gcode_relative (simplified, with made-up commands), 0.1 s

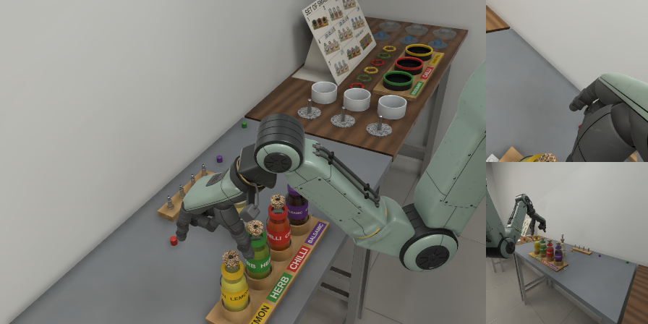R 435 315 196, 0 0 -100, 95 31 0, 80, tips 19 -11 148, 22 124 149, 7 52 96, -13 48 79. Base. Camera -27 702 810, 56 -58 -59, -75 -66 -6

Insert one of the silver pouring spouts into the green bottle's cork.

G91 G1 X0.0 Y0.0 Z0.0 A0.0 B0.0 C0.0 S82.0
M100 (middle) -0.1 0.5 -2.0
